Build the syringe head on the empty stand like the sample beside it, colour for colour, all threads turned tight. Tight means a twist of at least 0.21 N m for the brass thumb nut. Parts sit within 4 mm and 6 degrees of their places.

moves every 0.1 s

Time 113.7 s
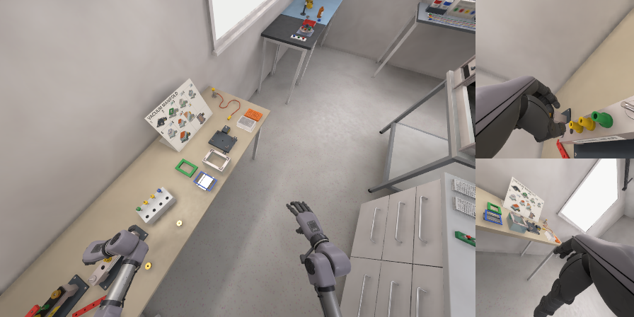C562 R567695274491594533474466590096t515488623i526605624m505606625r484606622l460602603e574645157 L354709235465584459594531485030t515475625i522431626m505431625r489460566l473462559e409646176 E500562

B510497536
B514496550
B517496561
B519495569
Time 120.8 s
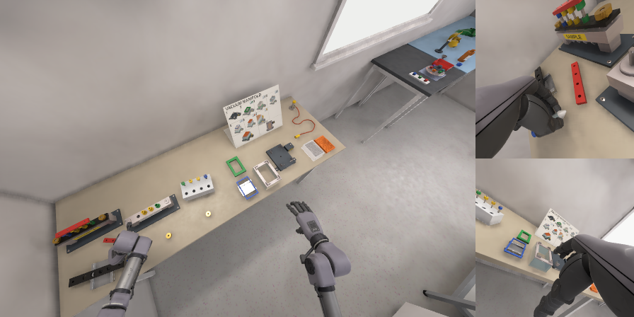C562 R565691275491594533475466591096t515488623i526605624m505606625r484606622l460602603e571641158 L365732241503600493592500539011t515466624i522440626m505440625r488457556l472460551e412647186 E500562

L531505519500499500500
L530507517500499500500
L522509512
L513510507
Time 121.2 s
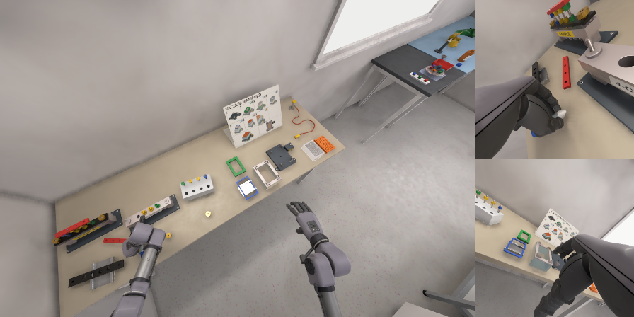C562 R565691275491594533475466591096t515488623i526605624m505606625r484606622l460602603e571641158 L376735248503600493591500540011t515466624i522440626m505440625r488457556l472460551e422651191 E500562

L505510502
L501509501
L499507500
L499505500
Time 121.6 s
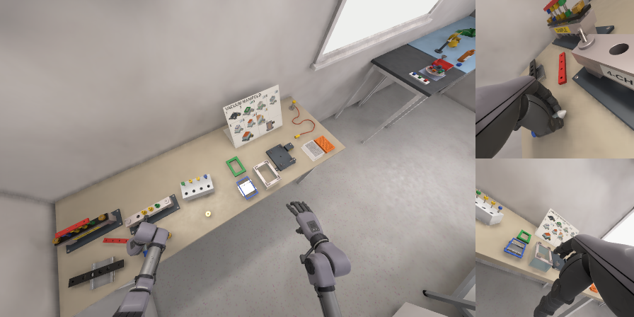C562 R565691275491594533475466591096t515488623i526605624m505606625r484606622l460602603e571641158 L377739249503600493591500540011t515466624i522440626m505440625r488457556l472460551e424652194 E500562

hold
hold
hold
Lt501489497i499507498m500504498
Lt500496499i500502499m500501499
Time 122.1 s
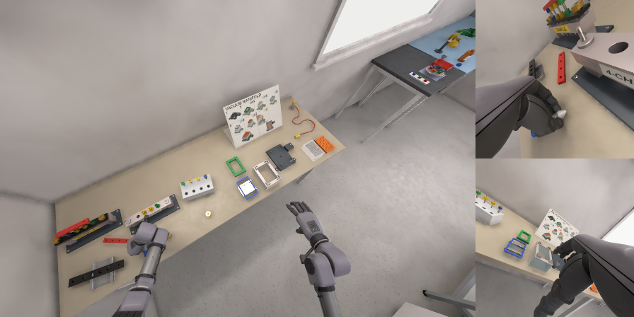C562 R565691275491594533475466591096t515488623i526605624m505606625r484606622l460602603e571641158 L377739249503600493591500540011t515466624i522440626m505440625r488457556l472460551e424652194 E500562

Lt500501500i500499500m500499500
hold
Lt500501500i500499500m500499500
Li500499500m500499500
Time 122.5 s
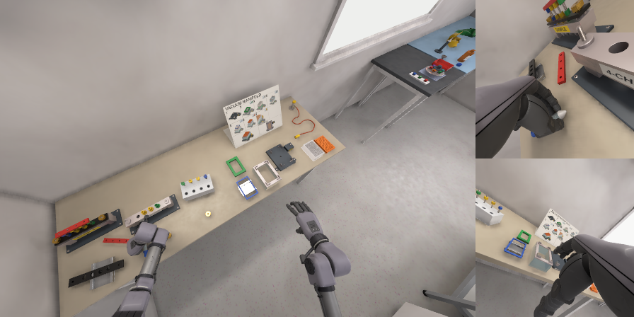C562 R565691275491594533475466591096t515488623i526605624m505606625r484606622l460602603e571641158 L377739249503600493591500540014t515468625i522439626m505438625r488457556l472460551e424652194 E500562

Lt500503500i500497500m500497500
Lt500507500i501494500m500494500r500501503l500501502
Lr500502506l501502505
Lr500503507l501503506
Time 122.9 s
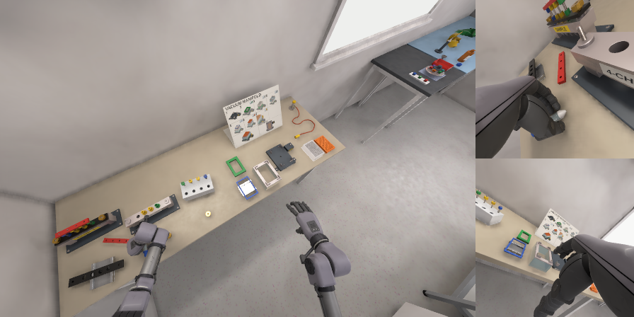C562 R565691275491594533475466591096t515488623i526605624m505606625r484606622l460602603e571641158 L377739249503600493591500540025t515473625i522433626m505433625r488459559l473461553e424652194 E500562

Lt500501500r500501506l500502505
Lr500500504l500500504
hold
hold
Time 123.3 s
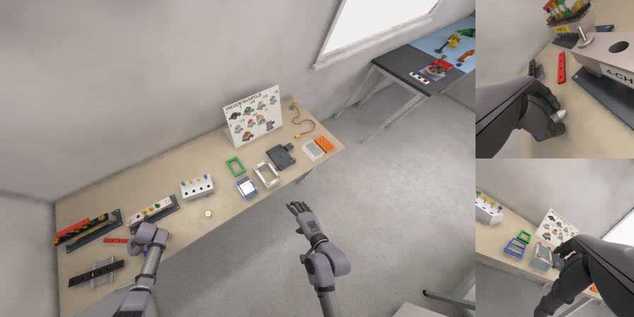C562 R565691275491594533475466591096t515488623i526605624m505606625r484606622l460602603e571641158 L377739249503600493591500540027t515474625i522432626m505432625r489460565l473462559e424652194 E500562

L500496500r500500501l500500501
L501491500501499500500
L501483498
L502477496503498501500t500501500i500499500m500499501
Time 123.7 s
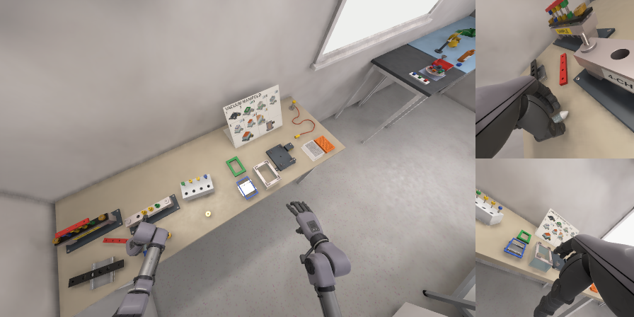C562 R565691275491594533475466591096t515488623i526605624m505606625r484606622l460602603e571641158 L378736249503600494591500541027t515474625i522432626m505432625r489460566l473462560e423652192 E500562

L504477490506495503500
L507484483510492505500m500499500
L510490477513490506500
L511494476514489507500
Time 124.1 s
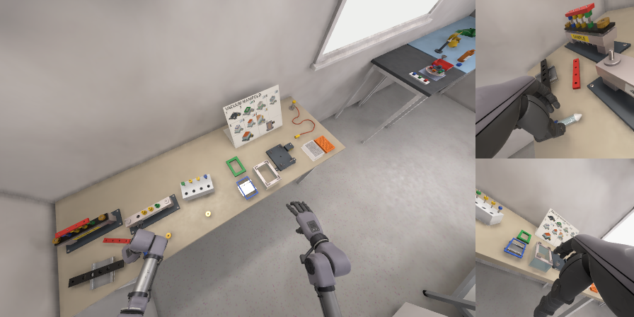C562 R565691275491594533475466591096t515488623i526605624m505606625r484606622l460602603e571641158 L380728243496600507587500550029t515475625i522431626m505431625r489460566l473462560e423649179 E500562

L511494476514488507500
L511495478513489506500
L509496482511492505500
L505498488507495504500
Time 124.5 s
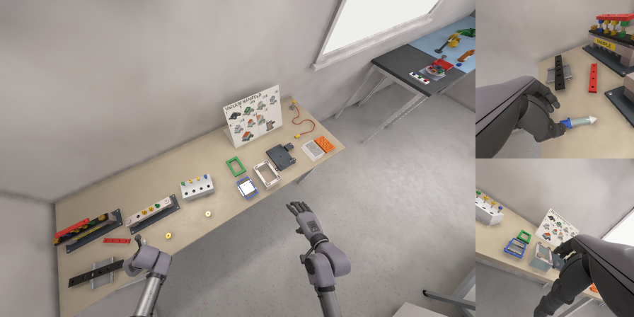C562 R565691275491594533475466591096t515488623i526605624m505606625r484606622l460602603e571641158 L384726235485596524578497562029t515475625i522431626m505431625r489460566l473462560e428646167 E500562

L502499495
hold
hold
L500505501
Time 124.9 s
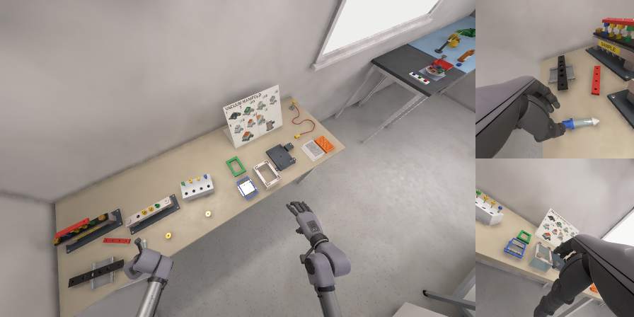C562 R565691275491594533475466591096t515488623i526605624m505606625r484606622l460602603e571641158 L385725234483595526577496564029t515475625i522431626m505431625r489460566l473462560e429645165 E500562

L500511502500499500500t500499500i500501500m500501500
L499519503m500502500
L499524504
L499524503
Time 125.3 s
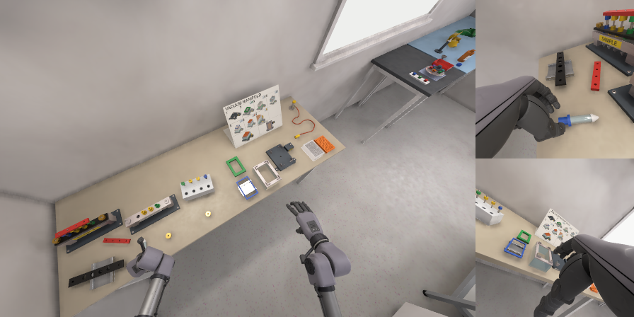C562 R565691275491594533475466591096t515488623i526605624m505606625r484606622l460602603e571641158 L384732235482595526576496564027t515474625i522432626m505433625r489460566l473462560e430647170 E500562

L499520503500499500500
L499513502
L499508501
hold
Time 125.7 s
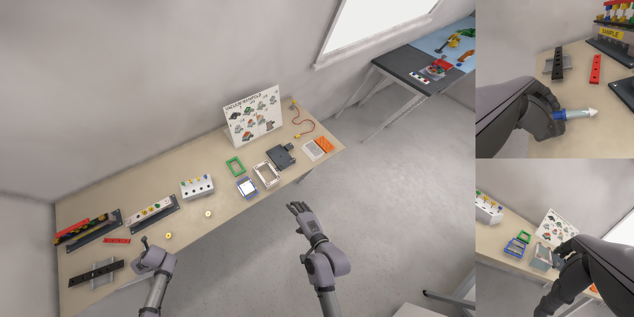C562 R565691275491594533475466591096t515488623i526605624m505606625r484606622l460602603e571641158 L384739236482595526576497565027t515474625i522432626m505433625r489460566l473462560e431649174 E500562

hold
Lt500497500i500503500m500500501
Lt500494500i499506500m500503501
Lt500494500i499506500
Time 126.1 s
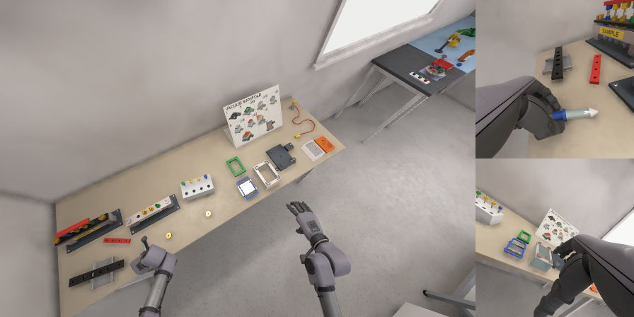C562 R565691275491594533475466591096t515488623i526605624m505606625r484606622l460602603e571641158 L384739235482595526576497565020t515470625i522436626m505435625r489460566l473462560e431649174 E500562

Lt500494500i499506500m500504501
Lt500495499i499507499m500505500
Lt500495499i499507499m500505500
Lt500500499i500501499m500502500
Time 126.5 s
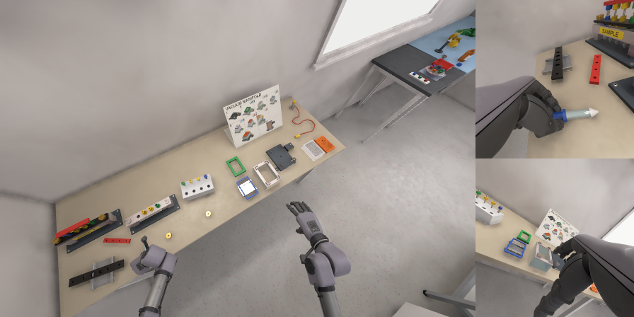C562 R565691275491594533475466591096t515488623i526605624m505606625r484606622l460602603e571641158 L383739236482595526576497565013t515468625i521441626m505439625r489460566l473462560e431649174 E500562

Lt501493498i500503499m500501499
Lt501487496i500505498m500503498r500500497l500500497
Lt502483495i499508498m500505498
Li499509497r500500497
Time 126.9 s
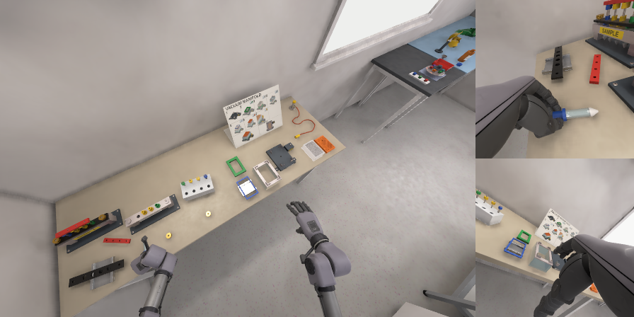C562 R565691275491594533475466591096t515488623i526605624m505606625r484606622l460602603e571641158 L384739236482595526576497565010t515465624i522440626m505439624r489460563l473462557e431649174 E500562

L500498500t502488496r500500497l500500498
L500493500t502491497m500503499l500500498
L500484500t502493498m500499500r500500497l500500498
L500476500m500498501r500500497l500500498
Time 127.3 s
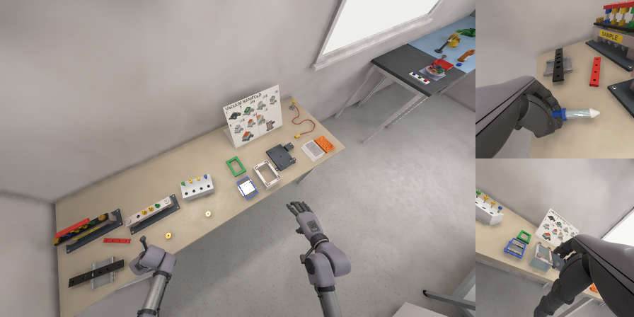C562 R565691275491594533475466591096t515488623i526605624m505606625r484606622l460602603e571641158 L384734236482595526576496565008t515464624i522439626m505442623r489460560l473462555e431649172 E500562

L500475500l500499498
L500480500r500499497l500499498
L500490500t502491497i499511496l500499498
Lt502490497i499512496m500499500
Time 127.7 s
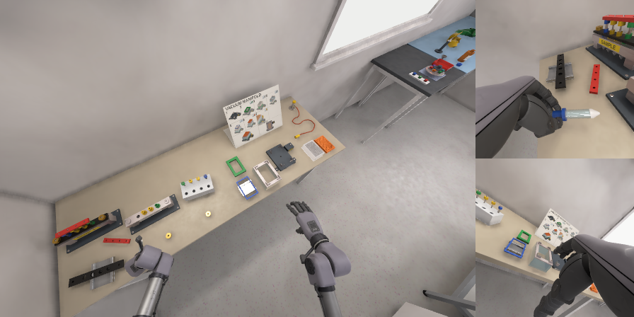C562 R565691275491594533475466591096t515488623i526605624m505606625r484606622l460602603e571641158 L384728235482595526576496565008t514464624i522439626m505442624r488459557l473461552e429647168 E500562

Lt502488496m500500501r500499499l500499499
Li499513495r500498499l500499499
L500499501
L499497503499502501500t503489497
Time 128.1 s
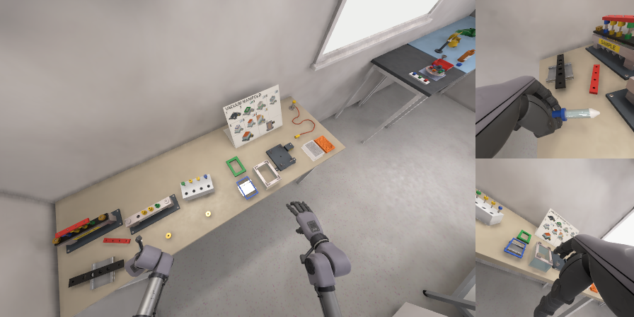C562 R565691275491594533475466591096t515488623i526605624m505606625r484606622l460602603e571641158 L384728236482595526576497565008t514464623i522439626m505443624r488457556l472460551e429647168 E500562

L499493505497503502500
L498488508493506504500
L498484511490508506500
L497482514488510508500t503493498i499511497m500497501
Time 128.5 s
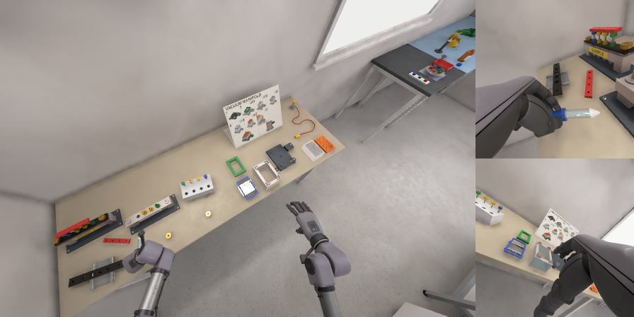C562 R565691275491594533475466591096t515488623i526605624m505606625r484606622l460602603e571641158 L383722239478596517582508557008t514464624i522439626m505443624r488457556l472460551e429648171 E500562

L497482515487510509500t503492498
L497484515486511509500t503491497i499512496m500498500
L497485516486511509500t503492498
L497487515487511509500t503491497
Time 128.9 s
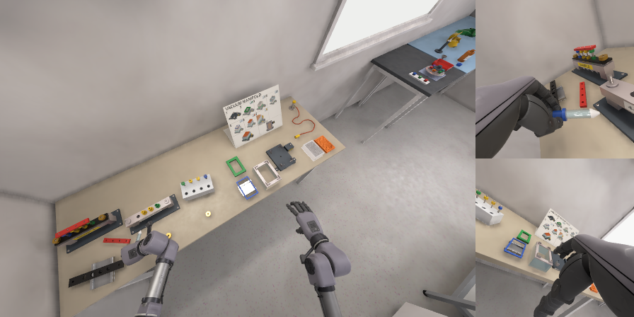C562 R565691275491594533475466591096t515488623i526605624m505606625r484606622l460602603e571641158 L381715245468595503587529540008t515464624i522439626m505443623r488457556l472460551e432651177 E500562

L497488516486511509500t502492498
L497489516486511509500t502490497m500498501
L497490516487511509500t502489496i499513495
L497490514487511509500t503488496m500499501
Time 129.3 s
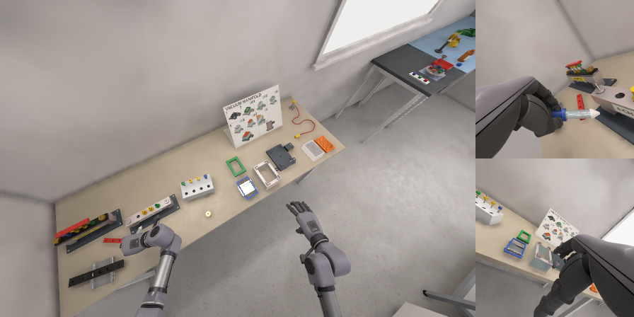C562 R565691275491594533475466591096t515488623i526605624m505606625r484606622l460602603e571641158 L379711251455589490587546519008t515464624i522440626m505443624r488457556l472460551e434653183 E500562

L497491514487511509500t503490496m500498501
L497492515486512509500t503493498i499510496m500497501
L497492515486512509500i499511496
L497492515487511509500t502493498
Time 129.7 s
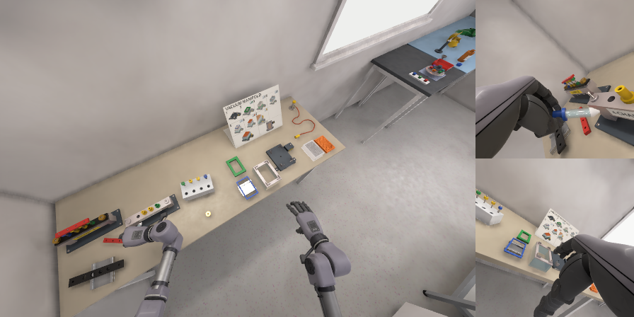C562 R565691275491594533475466591096t515488623i526605624m505606625r484606622l460602603e571641158 L377707257442579482581558494009t515465624i522439626m505442624r488457556l472460551e435654188 E500562

L497493514487511509500t502492498
L497494514487511508500
L497494514486511509500
L497494514487511509500
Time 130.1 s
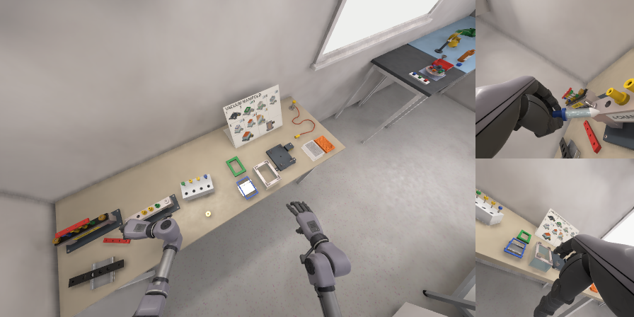C562 R565691275491594533475466591096t515488623i526605624m505606625r484606622l460602603e571641158 L376703262429567477570564469009t515465624i522439626m505442624r488457556l472460551e435654191 E500562

L497495514487511509500
L496496513487511508500
L496496514486511508500
L496496514486512509500
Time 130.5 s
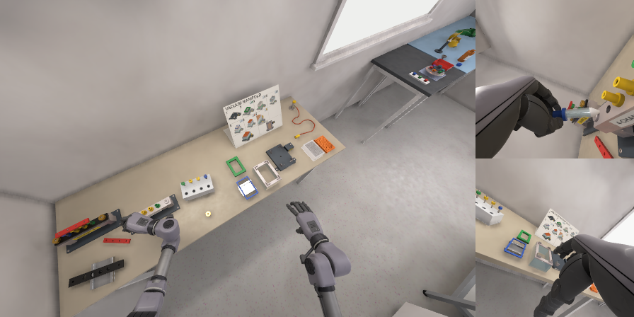C562 R565691275491594533475466591096t515488623i526605624m505606625r484606622l460602603e571641158 L374701268418553477556563447009t515465624i522439626m505442624r488457556l472460551e433654193 E500562

L497497514487512509500
L496498513487512509500
L496499513487511508500
L496501513487511508500
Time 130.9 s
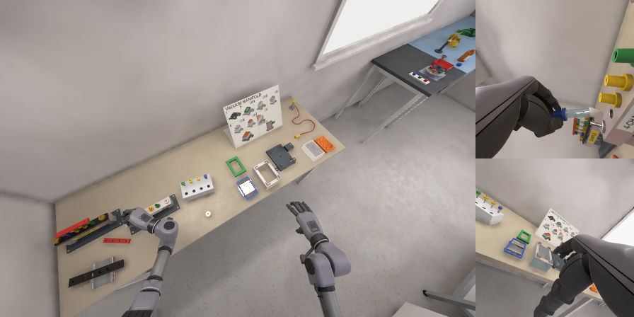C562 R565691275491594533475466591096t515488623i526605624m505606625r484606622l460602603e571641158 L372700274409538483537557427009t515465624i522439626m505442624r488457556l472460551e430654194 E500562

L497503513487511508500
L497505511488510508500
L497505510489509507500
L497504507491507505500
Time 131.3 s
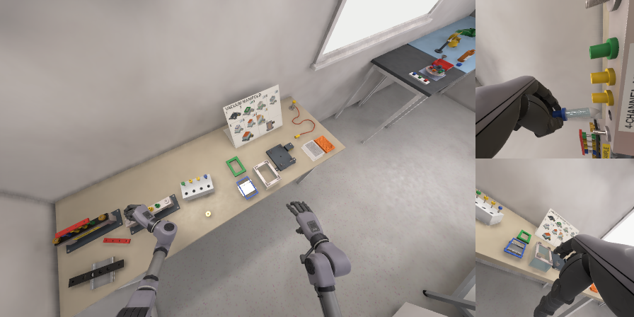C562 R565691275491594533475466591096t515488623i526605624m505606625r484606622l460602603e571641158 L370701279404525490520546414009t515465624i522439626m505442624r488457556l472460551e427653196 E500562

L498503505494505503500
hold
hold
hold
L500498500499500500500
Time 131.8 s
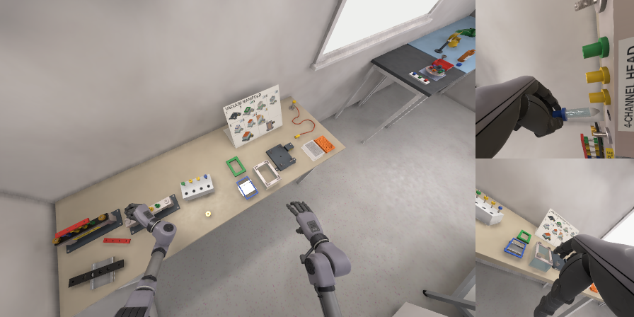C562 R565691275491594533475466591096t515488623i526605624m505606625r484606622l460602603e571641158 L370702280403523492517543412009t515465624i522439626m505442624r488457556l472460551e426653196 E500562

L500497500497500501500
L500499500495500501500
L500502500495500501500
L501503500
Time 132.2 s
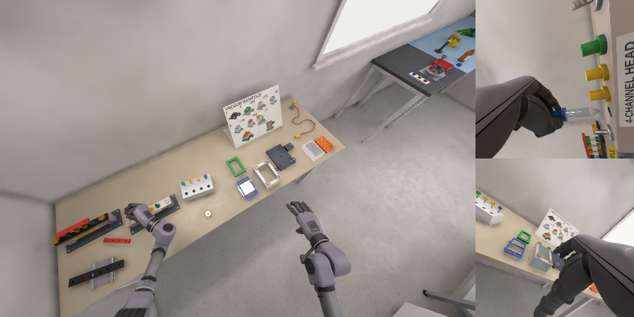C562 R565691275491594533475466591096t515488623i526605624m505606625r484606622l460602603e571641158 L370701280403521491517539409009t515465624i522439626m505442624r488457556l472460551e426653196 E500562

hold
hold
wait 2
L500501499
L500503499
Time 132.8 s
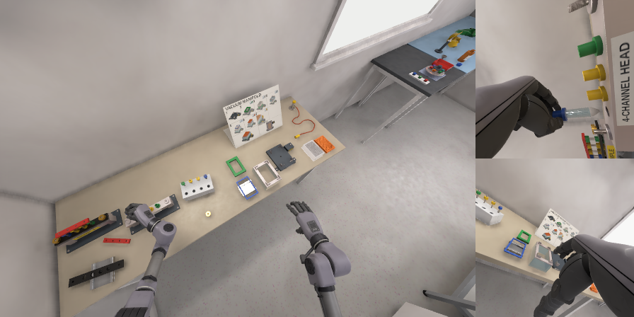C562 R565691275491594533475466591096t515488623i526605624m505606625r484606622l460602603e571641158 L370702280403521491516538409009t515465624i522439626m505442624r488457556l472460551e426653196 E500562

L500505499499500501500
L500508500
L500511501
L500513501
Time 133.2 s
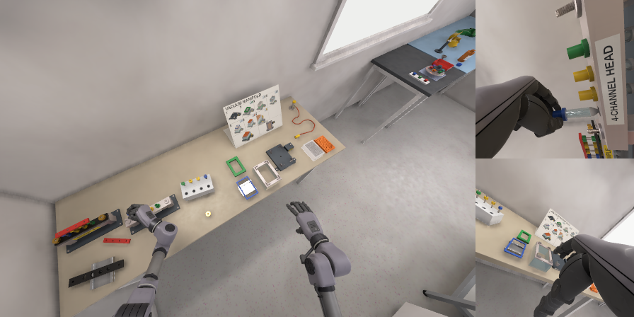C562 R565691275491594533475466591096t515488623i526605624m505606625r484606622l460602603e571641158 L370706280402520491516538409009t515465624i522439626m505442624r488457556l472460551e427653198 E500562

L500515500
L500518500
L500521500
L500521500
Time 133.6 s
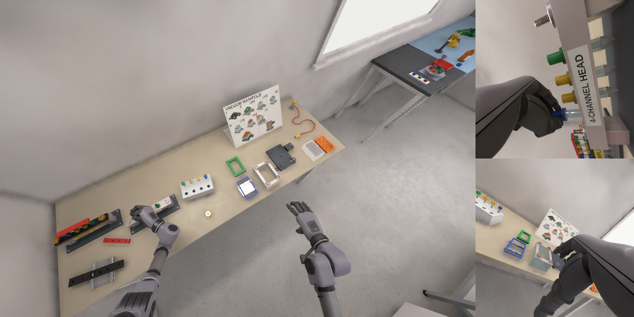C562 R565691275491594533475466591096t515488623i526605624m505606625r484606622l460602603e571641158 L370713280402520491516538409009t515465624i522439626m505442624r488457556l472460551e428654205 E500562

L500519500
L500513500t501491497i499512496m500498502
L500507500t502489497
L500504500t502492498i499511496
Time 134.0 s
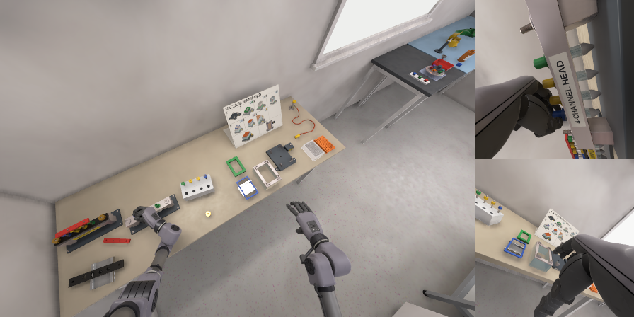C562 R565691275491594533475466591096t515488623i526605624m505606625r484606622l460602603e571641158 L370718280402520491516538409009t514464624i522439626m505441625r488457556l472460551e428654211 E500562

L500502500t502493498
Lt502492497m500499500
Lt503490497i499512496
Lt502492498i499509497m500499500
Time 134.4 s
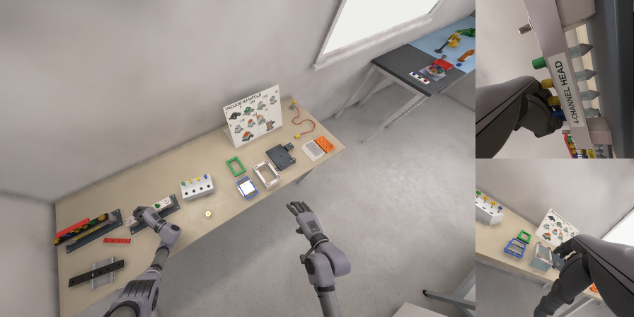C562 R565691275491594533475466591096t515488623i526605624m505606625r484606622l460602603e571641158 L370718280402520491516538409009t515464624i522440626m505442624r488457556l472460551e429653212 E500562

Lt501497499i500503499m500499500
Lt500501500i500499500
Lm500499501
Lt500501500m500498501
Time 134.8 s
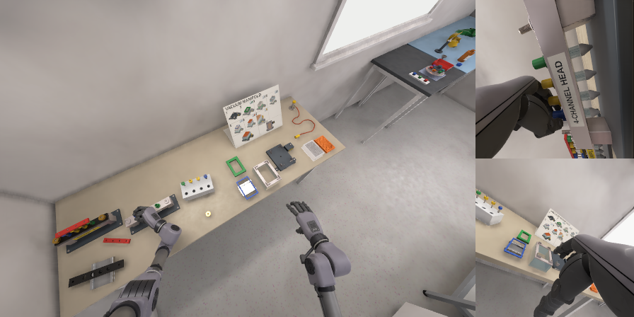C562 R565691275491594533475466591096t515488623i526605624m505606625r484606622l460602603e571641158 L370718280402520491516537409012t514466624i522437626m505441625r488457556l472460551e428653212 E500562

Lt500501500i500499500
Lt500503500i500497500m500496500
Lt500506500i501494499m500494500r500501503l500501502
Li500496499r500503506l500502505
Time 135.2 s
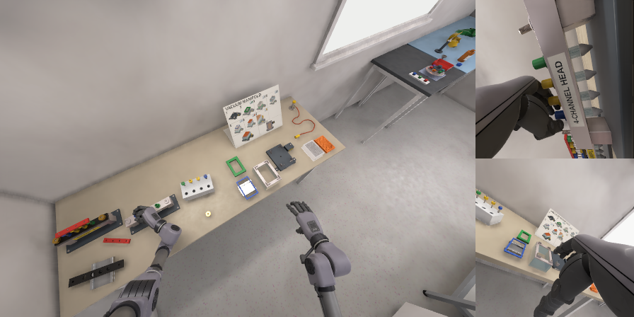C562 R565691275491594533475466591096t515488623i526605624m505606625r484606622l460602603e571641158 L370718280402520491516537409020t514470624i522434625m505436625r488458557l472461552e428653212 E500562

Lt501504500r500503507l501502505
Li500501500r500501506l500501505
Lr500500504l500500504
Lr500500503l500500503
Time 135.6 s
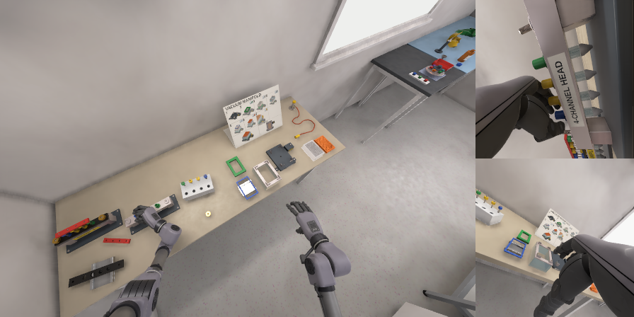C562 R565691275491594533475466591096t515488623i526605624m505606625r484606622l460602603e571641158 L370718280402520491516537409024t515473624i522434625m505434625r489460565l473462558e428653212 E500562

hold
hold
L500497500
L499492499
L497487496499499498500
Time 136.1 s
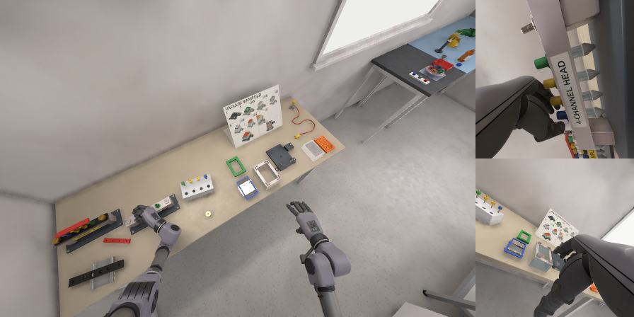C562 R565691275491594533475466591096t515488623i526605624m505606625r484606622l460602603e571641158 L370717280402520491516538409024t515473624i522434625m505434625r489460566l473462559e428654210 E500562

L494483493497499496500t500503500i500497500m500497500
L489483487495498493500t500506500i501494500m500493500
L484485480492497490500t500509500i501491500m500491500
L481490476491496487500t500510500i501490500m500490500
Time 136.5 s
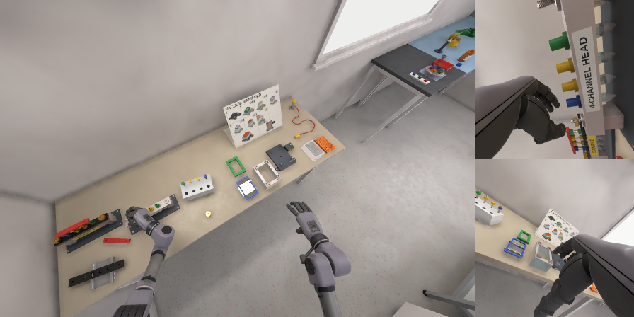C562 R565691275491594533475466591096t515488623i526605624m505606625r484606622l460602603e571641158 L366711274405529486523529407035t515478624i523428625m505428625r489460566l473462559e425653195 E500562

L478492473489495485500t500508500
L478495473489495485500
L477497473489495485500
L477498473489495485500
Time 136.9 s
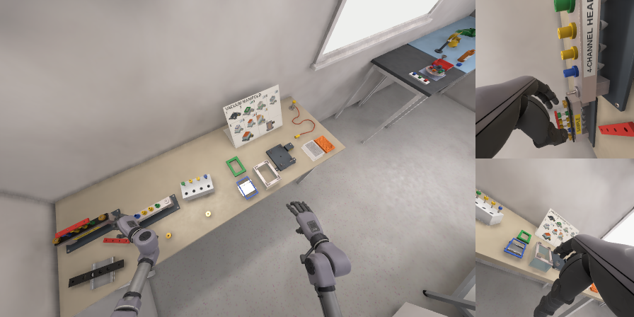C562 R565691275491594533475466591096t515488623i526605624m505606625r484606622l460602603e572641158 L357709263415546474533508406050t515486624i523421625m505421625r489460566l473462559e417648183 E500562

L477499473489495485500
L476501472488495485500
L477503472488495485500
L476504472488495484500
